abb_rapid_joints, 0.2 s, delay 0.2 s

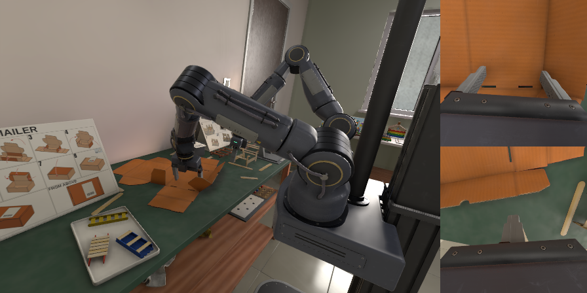R joints -5 40 2 110 -44 30 29, 466 -149 90, 15 3 -99, 25 -97 0, 0. L joints 11 65 27 81 -46 42 -39, 560 64 31, 7 -27 -96, -97 -25 0, 100. Torso joints 537. Base. Camera 31 728 461, 48 -82 -30, -85 -53 9
T_ROB_R: MoveAbsJ [-5.0,40.2,2.1,110.1,-43.6,30.0,28.9], vmax, fine, tool0;
T_ROB_R: g_MoveTo 0.0;
T_ROB_L: MoveAbsJ [10.7,64.7,27.0,81.5,-45.9,42.1,-39.1], vmax, fine, tool0;
T_ROB_L: g_MoveTo 99.8;
Set_torso [537.4];
Set_base [0.0,0.0,0.0];

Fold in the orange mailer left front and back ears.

T_ROB_R: MoveAbsJ [-3.6,46.4,10.0,91.2,-36.4,47.6,15.0], vmax, fine, tool0;
T_ROB_L: MoveAbsJ [8.0,64.8,24.9,79.9,-45.3,40.8,-32.3], vmax, fine, tool0;
Set_base [-0.1,-0.1,0.0];
